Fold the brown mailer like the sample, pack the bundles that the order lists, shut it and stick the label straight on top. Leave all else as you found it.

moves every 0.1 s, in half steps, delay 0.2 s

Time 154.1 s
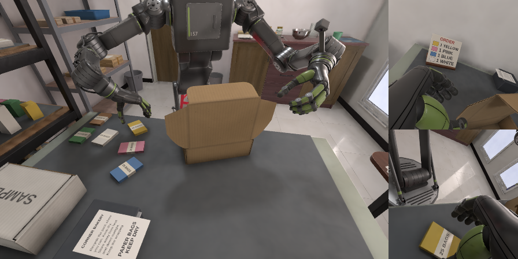C537 R441594395500600500581500559072t515503624i521590625m504590625r488591621l473592608e394541446 L564556359416553486481496598040t515481624i521426625m504426626r487425621l473423609e608558461

R502540501t500501500i501500500m500499500
R501522503
R501508503i500502500
Rm499501500
Rt499497500i500503500m499502500
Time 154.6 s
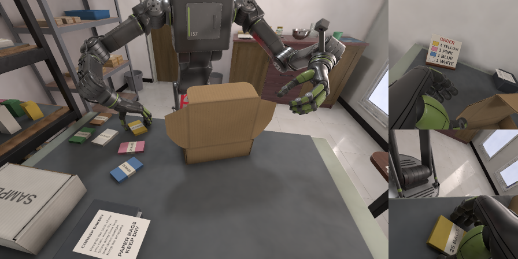C537 R440603395501600500582499558065t516507624i521586625m505587625r488589621l473591608e396544446 L564556359416553486481497598040t515481624i521426625m504426626r487425621l473423609e608558461

Rt499506500i500494500m499494500r500494500l500494501
Rt499512500i500488500m500488500r500488500l500486501
Ri500487500r500488500l500487500
Rt500512500m500489500r500490500l500491500
Rt500511500i500489500m500496500r500495500
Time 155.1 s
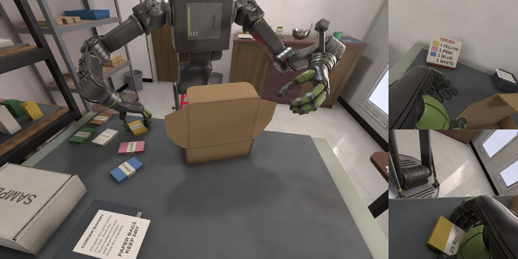C537 R441603395501600500582499558056t515510624i521584625m504578625r488579622l473578609e396544446 L564556359416553486481497598040t515481624i521426625m504426626r487425621l473423609e608558461

Rt500502500i500499500m500501500r500499500l500501500
R497510501t500508499i500496499m500500499r500499500
Rt500514498i500493499m500498499
R497506501i499492499m500496499
R499484502t500515499i499489500m500495500l500498500
R499456502t500515499m501494500r500497499l500497500
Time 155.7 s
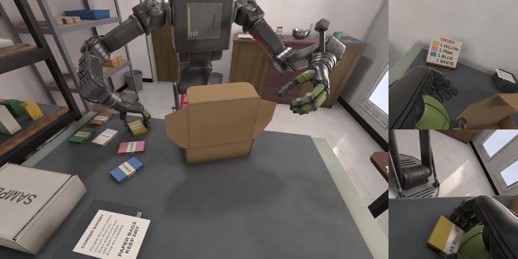C537 R441603395500600500582500558051t515513624i521583625m504577625r488576622l473577609e396544446 L564556359416553486481497598040t515481624i521426625m504426626r487425621l473423609e608558461

R502420501i500494500m501491499l500496500
R507400503500504500500t500514498
R533406498500512500500
R562424490500522500500t499515498e507486481
R585456487500530500500e516498476
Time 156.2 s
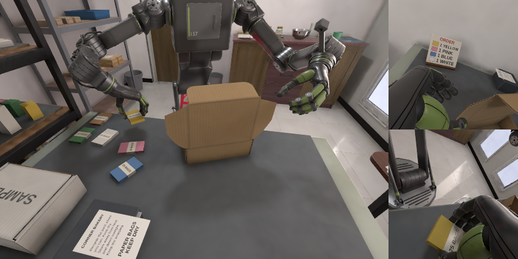C537 R443584395500600500584500554047t516514625i521577625m504576626r487575621l473573609e394539445 L564556359417553486481497598040t515481624i521426625m504426626r487425621l473423609e608558461

R593482483501536498500
R597496483501536498500
R599498484501538498500
R597498483500538500500
R597498483498536499500
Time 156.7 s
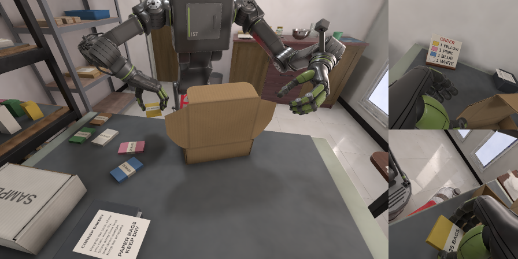C537 R467579390500600501597500526047t516514625i521577625m504576626r487575621l473573609e400542438 L564556359416553486481497598040t515481624i521426625m504426626r487425621l473423609e608558461

R597498483498536499500
R597498483499538497500t498515498m500492498
R597496483501538498500
R597498483500536500500
R597500483498536499500
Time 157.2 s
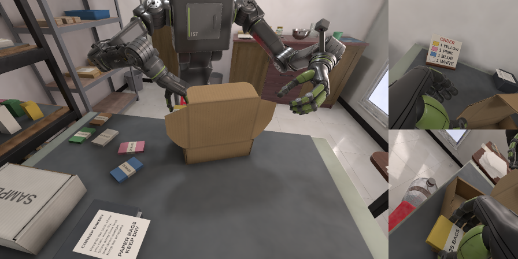C537 R493579385500600501600500492047t516514625i521577625m504576626r487575621l473573609e413547430 L564556359417553486481497598040t515481624i521426625m504426626r487425621l473423609e608558461

R592508481498536499500
R563540478500524500500
R532576474500512500500
R510596476
R502594479
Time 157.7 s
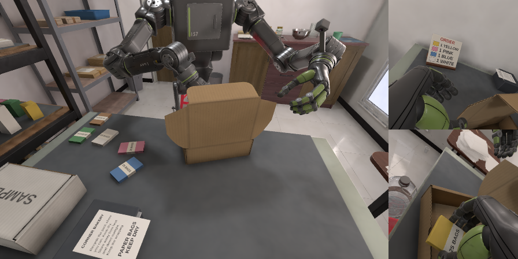C537 R513587378499600500595501468047t515514624i521577625m504576626r487575621l473573609e428552425 L565556359416553486481497598040t515481624i521426625m504426626r487425621l473423609e608558461

R498568488
R497532497
R497512501498500499500
hold
hold
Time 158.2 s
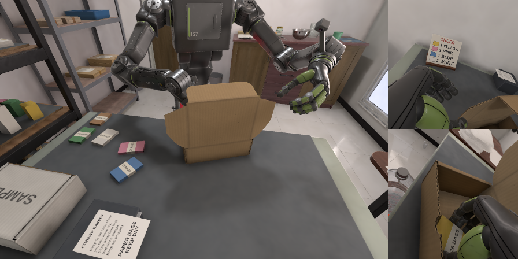C537 R514601375500600499595499468048t514514624i521577625m504576626r488573620l473573609e431557427 L564556359416553486481497598040t515481624i521426625m504426626r487425621l473423609e608558461

hold
R494492504t499508499i500498500m500495499e495490496
R493476506t499500500i500501500m500499500r500499500
R494440515t500498500i500502500m500502500r500502500l500502500
R492408525t501496500i500504500m500504500r500505500l500505500
R481402525500506500500t501491500i500510500m500512499r500513501l500514500
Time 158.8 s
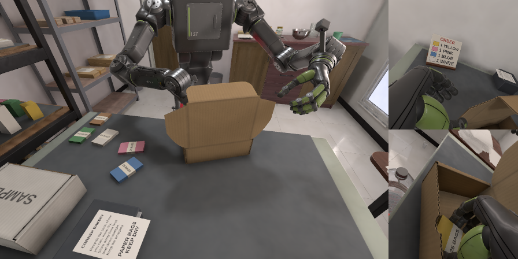C537 R514598376500600500595500467050t514513625i521578626m503577626r488572620l473573609e429555426 L564556359416553486481496598040t515481624i521426625m504426626r487425621l473423609e608558461

R469416518502512501500t501488500i500513500m500515499r500517501l500516499
R449450503502522501500t500492500m500511500
R431480489501532498500m501504500r500507500
R422498484501538498500r500503500l500502500
R423498482500538500500l500502500
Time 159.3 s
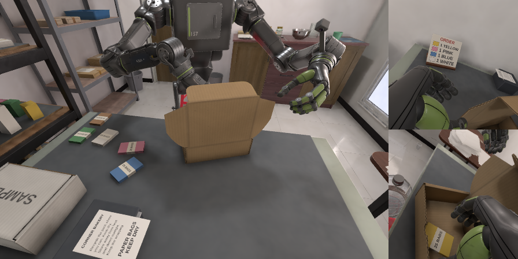C537 R505579379500600500590500456076t515501625i521592626m503593626r487591621l473591608e418549428 L565556359416553486481497598040t515481624i521426625m504426626r487425621l473423609e608558461

R423498482502536501500l499502499
R425498483502536501500
R425500483500536500500
R425498483500536500500l500501500
R422498484500538500500
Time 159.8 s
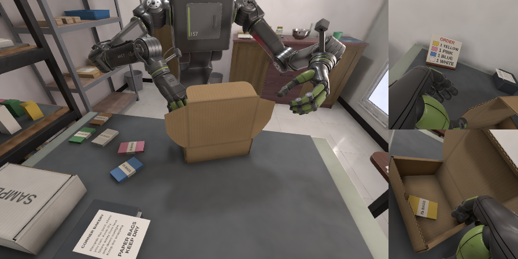C537 R484579374500600500569500428076t515501625i521592626m504592626r487593621l472593607e406546436 L564556359416553486481497598040t515481624i521426625m504426626r487425621l473423609e608558461

R422498484499538502500
R425498483499536502500
R425498483500536500500
R425500483500538500500e475482520
R427508484500536500500
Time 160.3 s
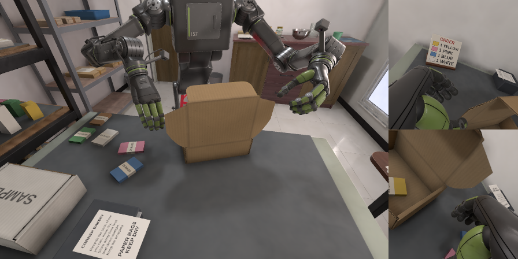C537 R464579369500600500540500409076t515501625i521592626m504592626r487593621l472594607e397543443 L564556359416553486481497598040t515481624i521426625m504426626r487425621l473423609e608558461

R437536485500530500500
R452562490500524500500
R474564496
R494548500499504502500
R502526501
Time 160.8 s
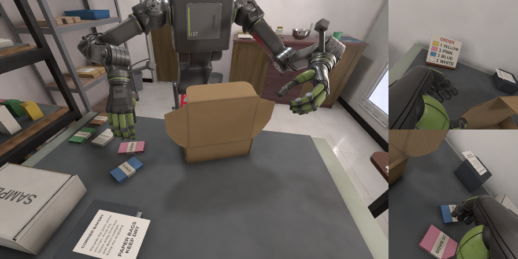C537 R447588365501600500514500401076t515501625i521592626m504592626r487593621l472594607e394543448 L564556359417553486481497598040t515481624i521426625m504426626r487425621l473423609e608558461

hold
R501498503
hold
R499502502t500504500i500496500m500496500r500496500l500497501
R500520496500502500500i500499500m500499500
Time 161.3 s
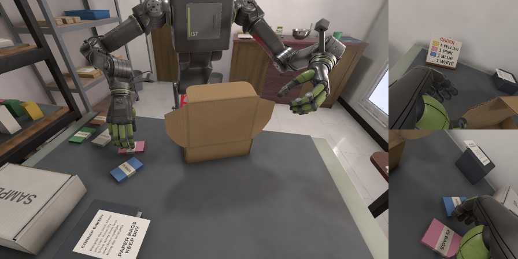C537 R447594365500600500513500401076t515501625i521592626m504592626r487593621l472594607e394545448 L564556359416553486481497598040t515481624i521426625m504426626r487425621l473423609e608558461

R500540489500506500500i500497500m500497500
R501546492t500504500i500498500
R501540498t500501500
R499524502t500505500i500498500m500499500
Rt500499500i501500500l500499500
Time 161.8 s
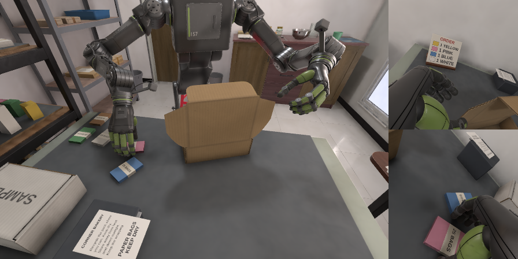C537 R447603363500600500510500401067t515506625i521588626m504589626r487589621l472591608e397549448 L564556359417553486481496598040t515481624i521426625m504426626r487425621l473423609e608558461

hold
Ri500501500
Rt500506500i500495500m500494500r500494500l500493501
Rt500512500i500489500m500488500r500488500l500485501
Ri500489500r500488500
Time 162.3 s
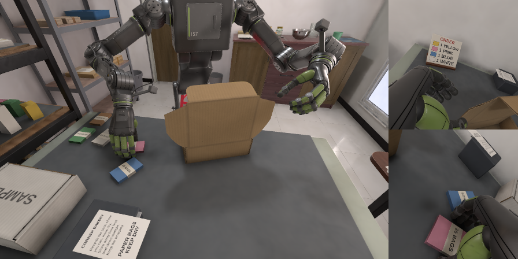C537 R447603362500600500510500401067t515505624i521587626m504588625r487588621l473588609e397549448 L564556359416553486481497598040t515481624i521426625m504426626r487425621l473423609e608558461

Rt500512500i500489500m500488500r500490500l500496500
Rt501511500i500494500m500495500r500495500l500498500
Rt501511500m500495500r500497500
Rt501503500m500499500r500495500l500495500
Rt501509499i499495499m500498499r500499500
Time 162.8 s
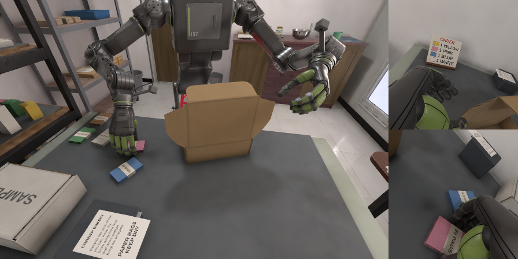C537 R447603363500600500511500401050t515510625i521575626m504575626r487574622l473574610e397549448 L564556359416553486481497598040t515481624i521426625m504426626r487425621l473423609e608558461

Rt501515499i499492499m500497499r500498500
Rt501516499
R500502504t501518498i500492498m500496499l500497500
R501482503i500491498
R501454503m500495499r500497499
R501418503t501517498
R507402505
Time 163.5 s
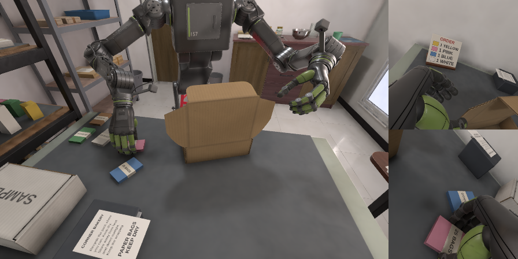C537 R447599363500600500511500401047t515511624i521574625m504574625r487573622l473570610e396548448 L564556359416553486481496598040t515481624i521426625m504426626r487425621l473423609e608558461

R534404507500498500500
R562426512e523492464
R587458514500498500500e539508457
R602484515500496500500
R607496517t499517498r501498500
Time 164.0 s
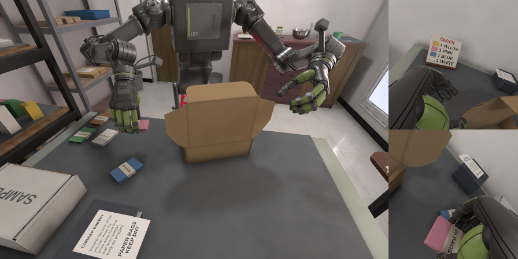C537 R458579364500600500512500401047t515511624i521574625m504573625r487573621l473569610e400544441 L564556359417553486481497598040t515481624i521426625m504426626r487425621l473423609e608558461

R607496517500496500500
R605498518500496500500
R605498517500496500500
R605498517500496500500
R605498517e581510464
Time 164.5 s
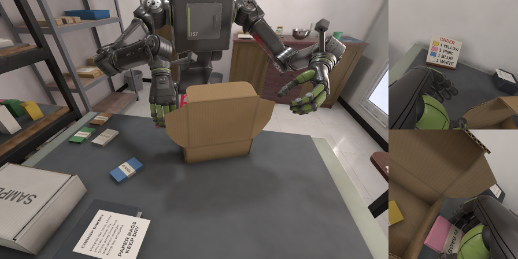C537 R487579368500600500515500401047t515511624i521574625m504574625r488573622l473569610e418551429 L564556359416553486481497598040t515481624i521426625m504426626r487425621l473423609e608558461

R605498517500496500500
R602502515
R579530512
R553560506501498498500
R524582499
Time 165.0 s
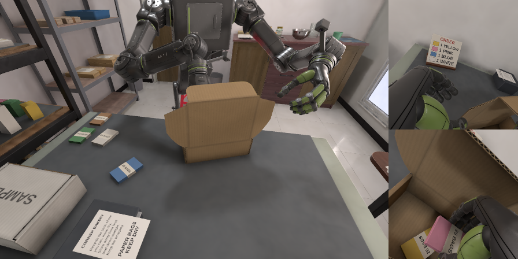C537 R514581372499600500518500402047t515511624i521574625m504574625r488573622l473569610e440554422 L565556359416553486481497598040t515481624i521426625m504426626r487425621l473423609e608558461

R506584496
R496562499498500499500e497518514
R497532501
R497510501
R499502502
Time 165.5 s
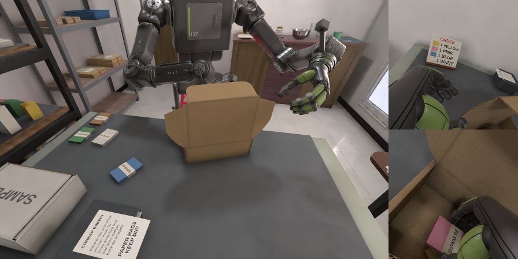C537 R517599371500600500518500402047t515511624i521574625m504574625r488573622l473569610e441561426 L564556359416553486481497598040t515481624i521426625m504426626r487425621l473423609e608558461

hold
hold
R497488501t500508500i500495500m500497500r500498500
R499472504t501500500i500499500m500499500r500499500
R498438506t500498500i500502500m500502500r500502500l500502500
R493410506t500497500i500505500m500505500r500505500l500505500
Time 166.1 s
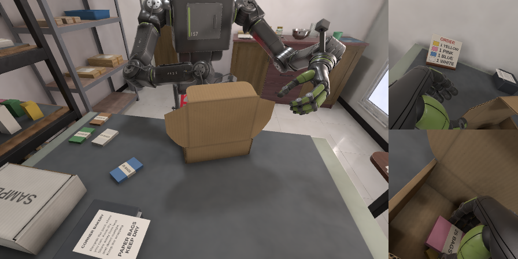C537 R517597372500600500518500402049t515510624i521574626m504574626r488573622l473569610e441560426 L565556359416553486481496598040t515481624i521426625m504426626r487425621l473423609e608558461

R474410505500494500500t500492500i500514500m500512500r500513500l500516500
R449432503500488500500t500488500i500517500m500517500r500518500l500520499
R422464501500482500500t500494500m500513500l500515498
R402486497500476500500t500499500i500505500r500507499e402478525
R394496496500474500500l500503499e393474535
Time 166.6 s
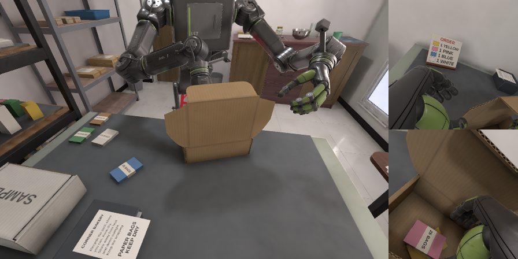C537 R507579372500600500526500403077t515499625i521591626m504591626r488591622l472591609e432554424 L565556359416553486481497598040t515481624i521426625m504426626r487425621l473423609e608558461

R393496493500474500500
R397498489500474500500t500501500
R401498479500474500500
R404498466500474500500
R409498453500474500500
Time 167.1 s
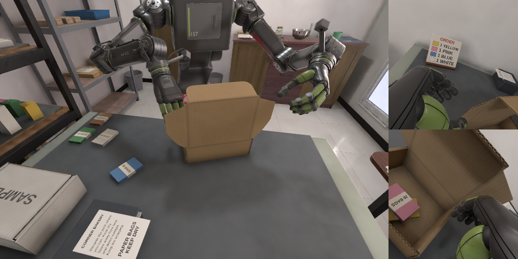C537 R479579369500600500549500413076t515501625i521592626m504592626r488593621l472594608e407546435 L564556359416553486481497598040t515481624i521426625m504426626r487425621l473423609e608558461

R415498438499474502500
R425496429499474502500
R432500423497474501500
R437508425497476501500
R448536440499480502500
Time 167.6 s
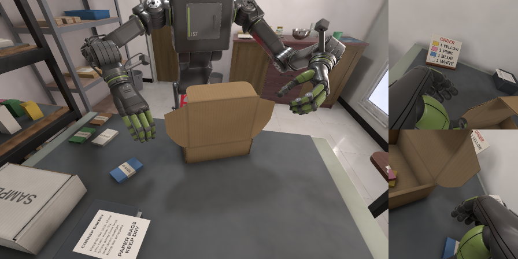C537 R458579352500600500568500427076t515501625i521592626m504592626r488593621l472594608e405541434 L564556359417553486481497598040t515481624i521426625m504426626r487425621l473423609e608558461

R464562460499486502500
R482566480
R493550495497498501500
R499526502
hold
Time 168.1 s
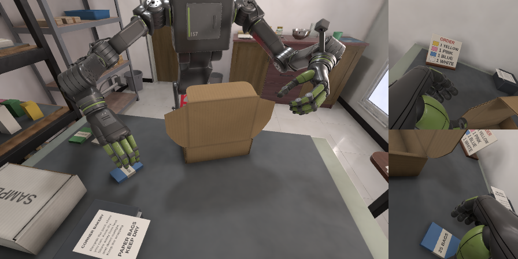C537 R450592342500600500576500435076t515501625i521592626m504592626r488593621l472594608e413544429 L564556359417553486481496598040t515481624i521426625m504426626r487425621l473423609e608558461

hold
hold
R501520496t500504500i500497500m500496500r500496500l500497501
R502542490500502500500
R503548493
R501540496t500502500i500500499
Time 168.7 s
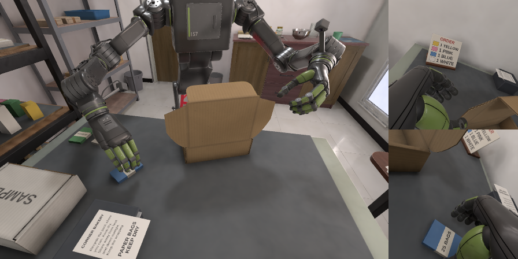C537 R450597341500600500576500435072t515503625i521591626m504590626r488591621l473592608e415546428 L564556359417553486481497598040t515481624i521426625m504426626r487425621l473423609e608558461

R500522500t500507500i500497500m500498500
Rt500502500i500501500m500499500
Rt500501500i500499500
R501506503500500500500m500500499
hold
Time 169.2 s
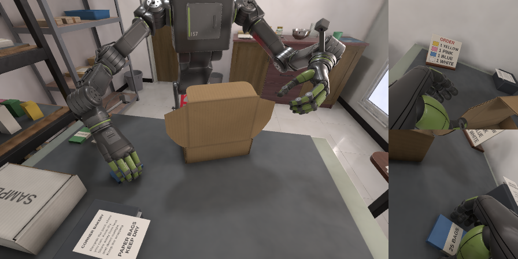C537 R450603340500600500575500434069t515505624i521589626m504588626r488589621l473591609e418548427 L564556359416553486481497598040t515481624i521426625m504426626r487425621l473423609e608558461

Rt500507500i500495500m500494500r500494500l500494501
Rt500513500i500488500m500488500r500488500l500486501
R499504504i500488500m500488500r500488500
Rt500513500i500488500m500489500r500490500l500492499
Rt500512500i500495500m500495500r500495500
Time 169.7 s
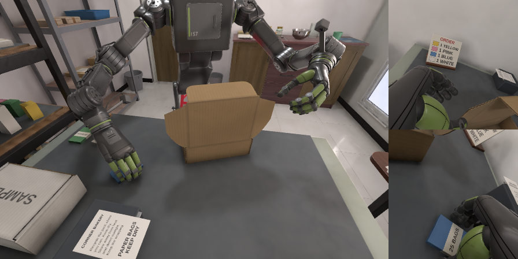C537 R450603340500600500575500434060t515506624i521582626m504580625r488581621l473580610e418548427 L564556359416553486481497598040t515481624i521426625m504426626r487425621l473423609e608558461

Rt500512500i500495500m500497500r500497500
Rt500505500i500498500m500499500r500496500l500497500
Rt500511499i500496499m500498499
R501502503t501516499i500494499m500497499r500499500
R501482503t501516498r500499500
R503456503t501518498i500494499m500495499r500498500l500498500
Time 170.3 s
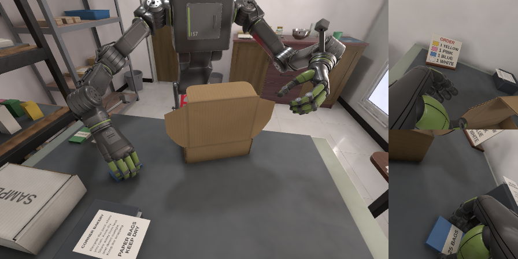C537 R450603340500600500575500434049t515510624i521574625m504574625r488573622l473573609e418548427 L564556359416553486481497598040t515481624i521426625m504426626r487425621l473423609e608558461

R501422503t500516498i500492499m500493499l500497500
R504402510498502499500r500497499e472464500
R517404528500506500500r500497499
R534422548501512498500t499515498
R550454568501518498500
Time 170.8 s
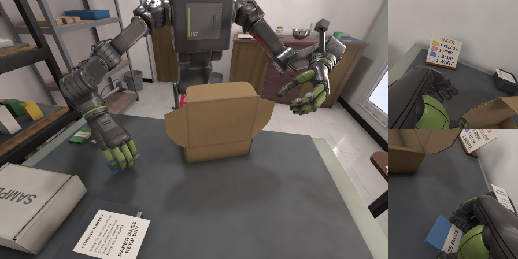C537 R451587341500600499575500433047t516512624i521575625m504574626r487573622l473570609e411541429 L564556359416553486481496598040t515481624i521426625m504426626r487425621l473423609e608558462

R559480578500522500500
R567494581502524501500
R574496579501526498500
R579500571501526498500
R586500558503526499500
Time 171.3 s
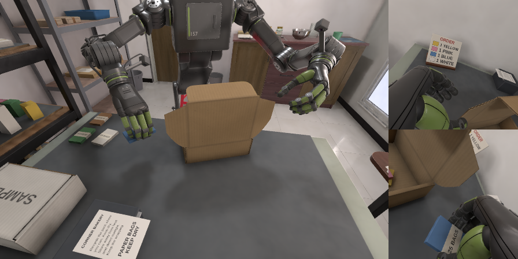C537 R465579359499600499561500421047t516511624i521574625m504574626r487573622l473570609e402542437 L564556359416553486481497598040t515481624i521426625m504426626r487425621l473423609e608558461

R597498543503526499500
R602498530501526498500
R602498520501524498500
R603498511500524500500t498516498e592520453
R602498509502524501500
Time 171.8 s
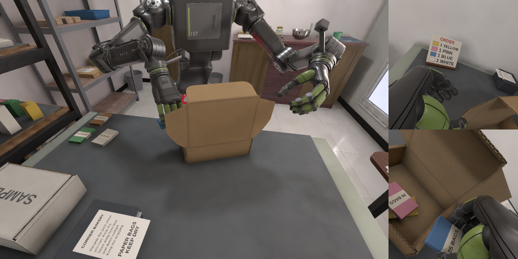C537 R489579371500600500540500408047t516511624i521574625m504573626r487573622l473570609e417550430 L564556359416553486481496598040t515481624i521426625m504426626r487425621l473423609e608558461

R598500507500524500500
R584520506500520500500
R564544502500514500500
R535568499500508500500
R510578496
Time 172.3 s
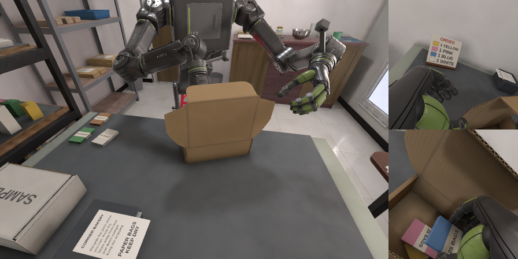C537 R514582372500600500520500402047t515511624i521574625m504574626r487573622l473570609e440555422 L565556359416553486481497598040t515481624i521426625m504426626r487425621l473423609e608558461

R497560497
R497532501
hold
R499500502
hold
